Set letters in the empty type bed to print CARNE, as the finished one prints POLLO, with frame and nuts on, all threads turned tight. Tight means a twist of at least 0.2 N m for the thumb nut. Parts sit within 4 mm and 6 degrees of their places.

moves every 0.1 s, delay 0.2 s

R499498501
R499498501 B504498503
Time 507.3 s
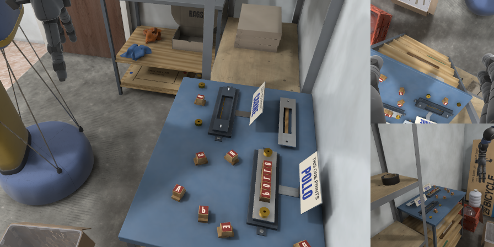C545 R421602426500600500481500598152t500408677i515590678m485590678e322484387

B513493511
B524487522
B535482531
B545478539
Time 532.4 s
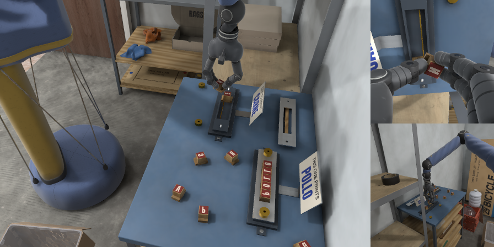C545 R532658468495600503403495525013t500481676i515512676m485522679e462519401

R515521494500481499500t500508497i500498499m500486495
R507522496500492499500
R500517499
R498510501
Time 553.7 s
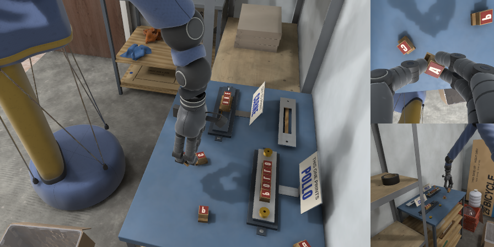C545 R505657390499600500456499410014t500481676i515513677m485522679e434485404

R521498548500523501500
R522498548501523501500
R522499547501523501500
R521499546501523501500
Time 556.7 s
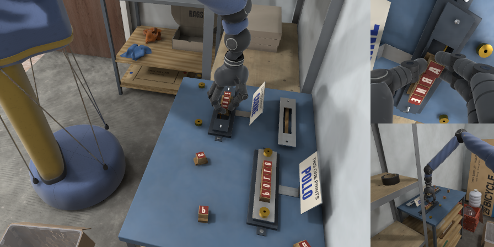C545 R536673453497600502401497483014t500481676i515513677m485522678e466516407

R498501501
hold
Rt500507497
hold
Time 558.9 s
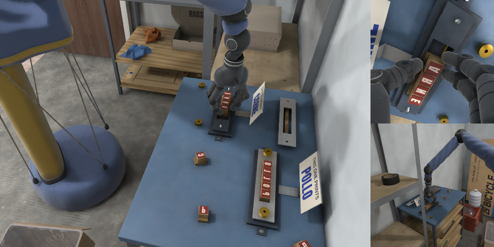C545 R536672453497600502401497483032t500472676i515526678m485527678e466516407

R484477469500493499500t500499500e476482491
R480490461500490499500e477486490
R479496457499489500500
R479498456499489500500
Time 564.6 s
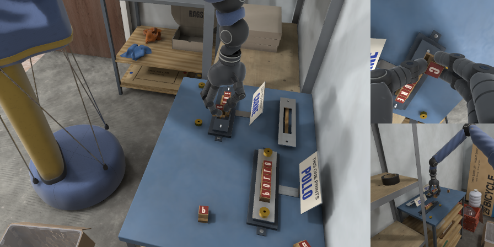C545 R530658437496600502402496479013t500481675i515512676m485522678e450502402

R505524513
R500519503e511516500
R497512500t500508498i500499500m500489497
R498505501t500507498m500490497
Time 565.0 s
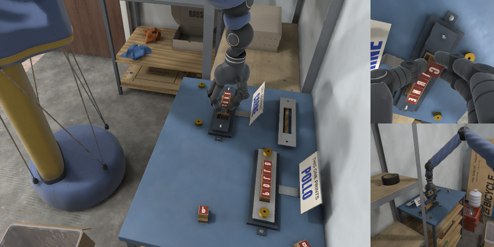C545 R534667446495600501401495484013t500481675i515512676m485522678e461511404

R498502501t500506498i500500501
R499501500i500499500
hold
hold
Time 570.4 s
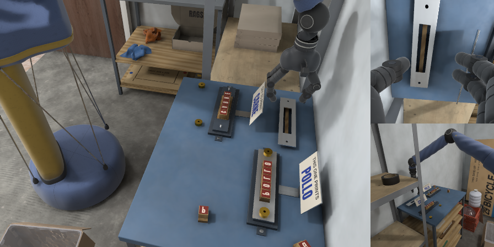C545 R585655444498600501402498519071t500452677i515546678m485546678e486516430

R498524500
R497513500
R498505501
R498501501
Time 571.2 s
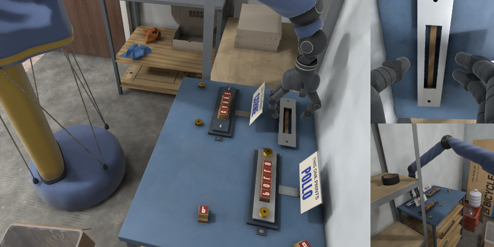C545 R589672444500600500403500525071t500452677i515546678m485546678e491526432

R501509505t500505499i500496499m500496499
R501513505t500502500i500498500m500498500
R500513503i500499500
R498510500m500501500
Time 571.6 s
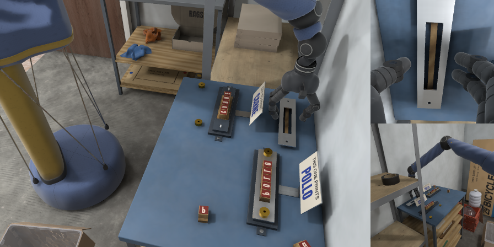C545 R590675445500600500403500524067t500455676i515544678m485544678e492528433

R498507500
R498503500
R499500501
hold
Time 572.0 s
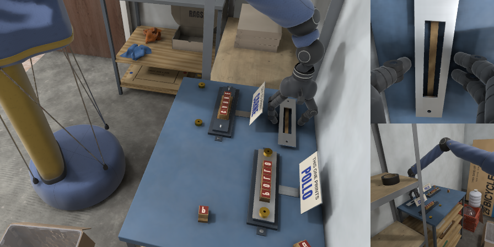C545 R589680446499600500403499525067t500454677i515544678m485544678e494531434

hold
Rt500504500i500496500m500496500
Rt500506500i500495500m500494500
Rt500504499i500498500m500497500
Rt500503500i500497500m500497500
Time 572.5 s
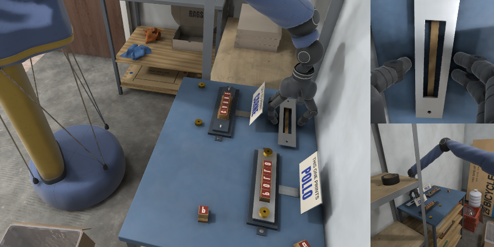C545 R590680446500600500403500525065t500456677i515543678m485543678e494531434

Rt500505500i500495500m500495500
hold
Rt500504500i500495500m500495500
Ri500499500m500499500
Rt500506498i500496499m500496499
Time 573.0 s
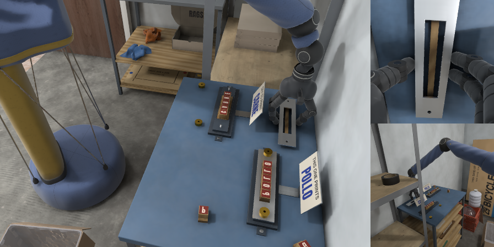C545 R590680446500600500403500525054t500461677i515538678m485538678e494531434

Rt500510498i500494499m500494499
Ri500493499m500493499
Rt500511498i500492499m500492499
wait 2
R499487500
R499475500
R498462501
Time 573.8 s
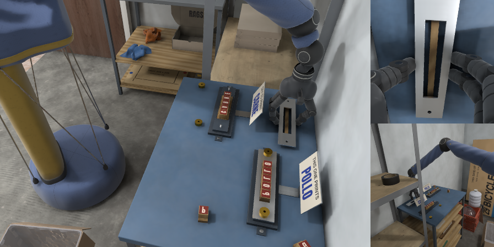C545 R590680446499600500403500525051t500463676i515537678m485537678e494531434

R497453501
R496447502500499500500
R491448503
R477460507500500501500
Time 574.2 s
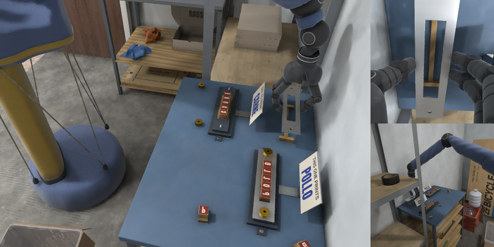C545 R589663446500600500403500524051t500463676i515537678m485537678e490522432

R462473512
R452486514
R448494515
R447498516
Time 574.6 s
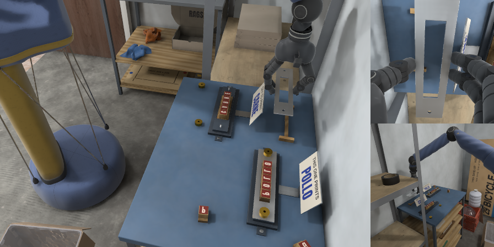C545 R578648449501600500403501524051t500463676i515537678m485537678e480511426

R447499516501500502500
R448499516
R448501515500499502500
R453510513
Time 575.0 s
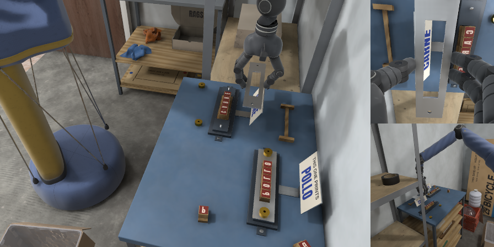C545 R555647455500600501403500524051t500463676i515537678m485537678e468507414

R463522512
R478535507
R492542502
R498536500
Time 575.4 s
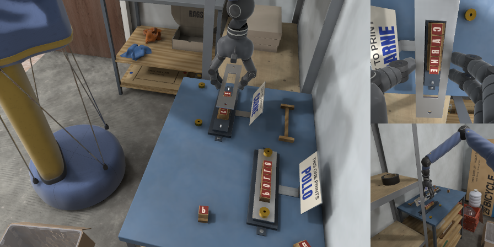C545 R537655461499600500403499523051t500463676i515537678m485537678e461510406

R499524500
R497512501
R497504501
hold
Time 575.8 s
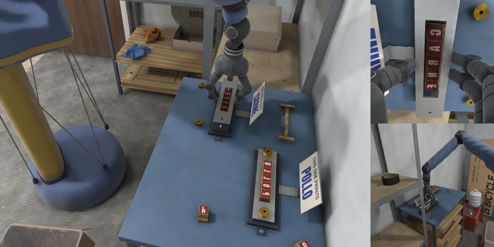C545 R537670460498600500403498523051t500463676i515537678m485537678e467518406

R499499500
hold
hold
R499498501
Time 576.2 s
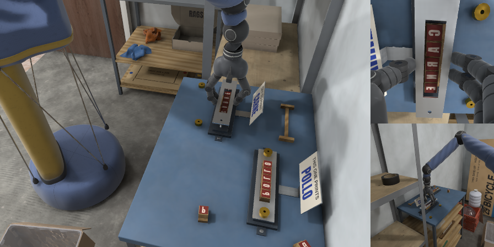C545 R536671460498600500403498523051t500463676i515537678m485537678e467519405

hold
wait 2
R499499501501500501500
R499501501
R499503500500500501500
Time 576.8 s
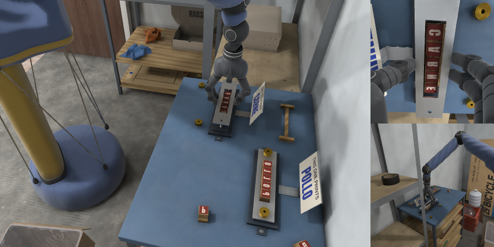C545 R536671461498600500403498523051t500463676i515537678m485537678e467519406

R499503500
R498503500
R498504500
R498505500
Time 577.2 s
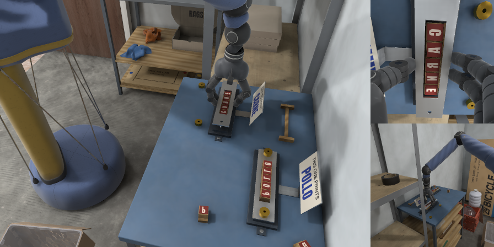C545 R537673461497600501403496523051t500463676i515537678m485537678e469521406

R499505500
R499504500
R499503501
R498502501
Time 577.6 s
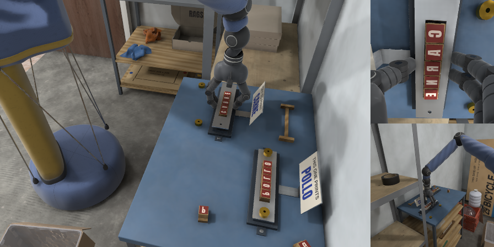C545 R536676461497600501403497523051t500463676i515537678m485537678e470522406

R498502500
hold
hold
R499498501
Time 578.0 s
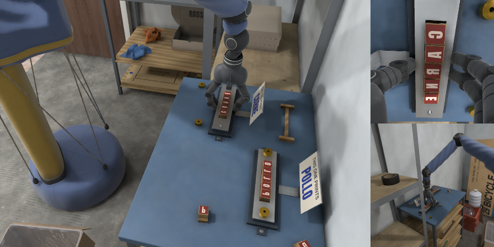C545 R536678461497600501403497523051t500463676i515537678m485537678e470523407

hold
Rt500507499i500493499m500493499
Rt500502500i500498500m500498500
Rt500499500i500501500m500501500
Rt500498500i500502500m500502500
Rt500497500i500504500m500504500
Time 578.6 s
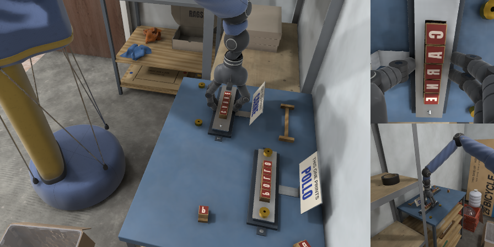C545 R536678461497600501403497523052t500463677i515537678m485537678e470523407

Rt500496500i500505500m500505500
Rt500495500i500503500m500503500
Rt500497500
hold
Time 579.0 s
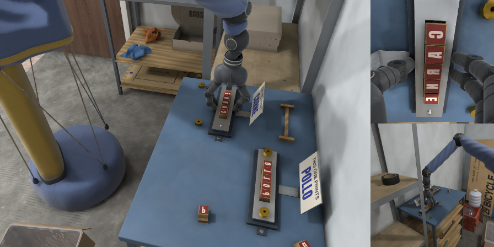C545 R536678461497600501403497523058t500460677i515541678m485541679e470523407

hold
R498488500
R498476500500499500500
R494465498500494500500
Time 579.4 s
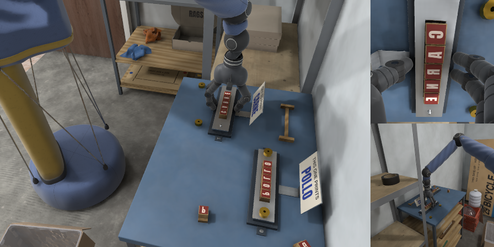C545 R536678461497600501403496523063t500457677i515542678m485542679e470523407

R487462493500487499500t500505500i500495500m500495500
R476470486500477499500t500512500i500488500m500487500e478462502
R465483478500469499500t500512500i500487500e477459505
R461492475500466499500t500503499i500497499m500497499
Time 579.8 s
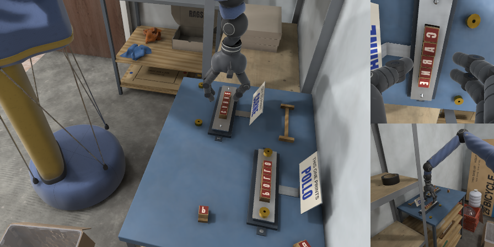C545 R533663458498600501400498509059t500459677i515540679m485540679e463516404

R460501475500466499500t500506499i500495499m500495499
R467513479500468499500t500502499i500498499m500498499
R476523485500472499500t500507499i500494499m500494499
R487525493500484500500t500508498i500493499m500493499
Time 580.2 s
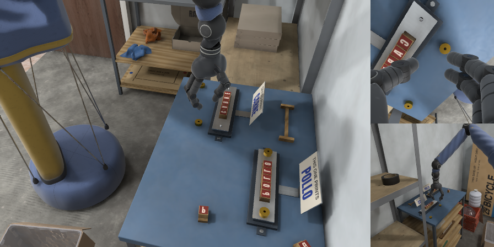C545 R516662447500600500409500459041t500468676i515531678m485531678e451501403

R495520499500494501500t500500501i500499501m500499501
R498511500500499500500
R498503500i500503501m500503501
R498499501
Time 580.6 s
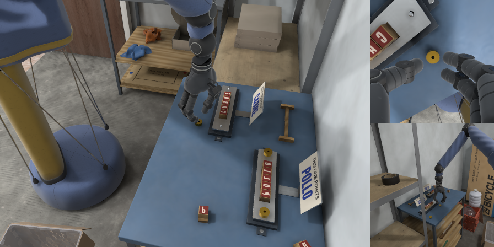C545 R512673444499600500420500440030t500473676i515526678m485526678e452504401

hold
hold
hold
hold
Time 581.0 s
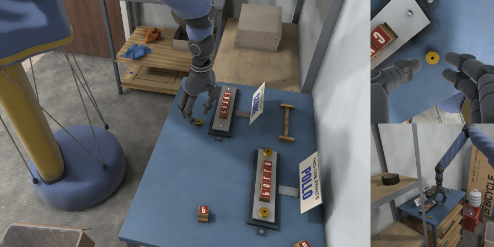C545 R512673444500600500419500441035t500470677i515528678m485528678e452505401

R500504501t500503500i500496500m500497500
R501510501t500508498i500494499m500494499
R501513500t500503500i500497500m500497500e510514500
R500512500t500509497i500493498m500493498e509513500
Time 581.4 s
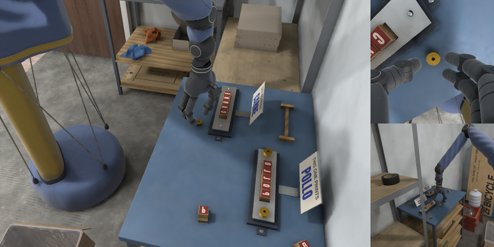C545 R512675444500600500419500441033t500472677i515527678m485527678e452506400

R499508501t500498501i500501500m500501500
R498505500m500501500
R498502500i500503501
hold
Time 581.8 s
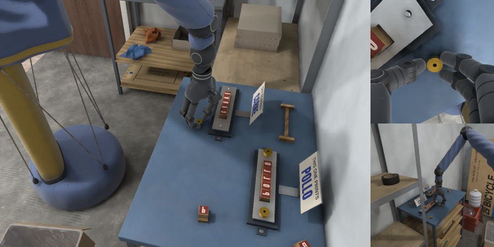C545 R513680444500600500419500441023t500477676i515523677m485523677e455511400

Rt500504500i500497500m500497500
Rt500505500i500495500m500496500
Rt500505500
Rt500505500i500496500m500496500
Rt500503500i500496500m500496500
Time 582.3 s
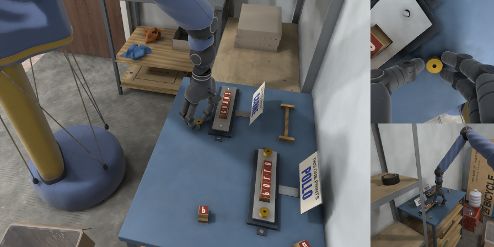C545 R512681444500600500419500441023t500477677i515523678m485523678e456511400

Rt500505498i500497499m500497499
Rt500516493i500488496m500488496
Rt500527487i500480492m500481492
Ri500480492m500481492
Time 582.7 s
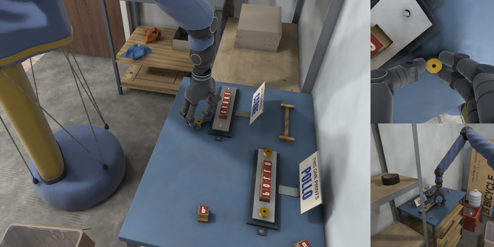C545 R512681444500600500419500441017t500480677i515520678m485520678e456511400

Ri500480492m500480492
Rt500522489
Rt500522490i500481492m500481492
Rt500521490
R498497501t500521491i500482493m500482493
R499489501
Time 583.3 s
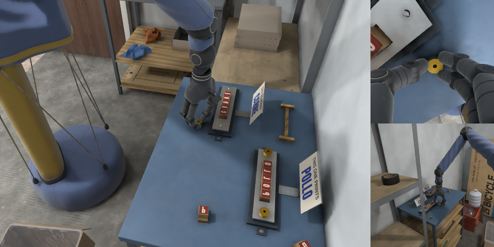C545 R512681444500600500419500441014t500483675i515519678m485519678e456511400

R499479500500498500500
R500472500500487500500
R501469499499475501500
R503472497499466501500t500520491i500483493m500483493
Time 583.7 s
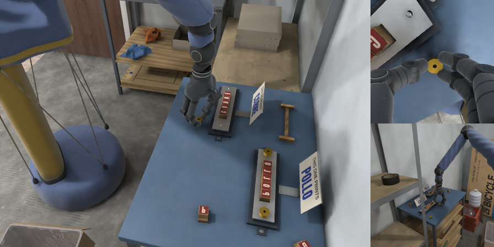C545 R512677444500600500420500440014t500482676i515518678m485519677e454508401

R507478496499459501500
R510484493499456501500m500483494e507481522
R513488491499455500500e509484522
R515492489499455500500e510489519
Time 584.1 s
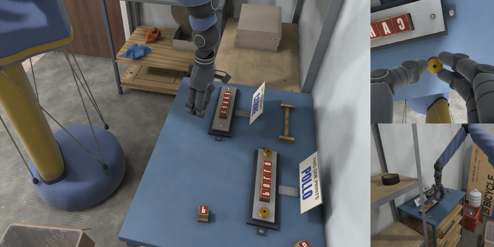C545 R514665443499600498458498409014t500482676i515518678m485519677e452496408

R515496488499455499500e512493518
R516501488499457499500
R517504488499462499500
R512510491500478499500t500519492i500484494
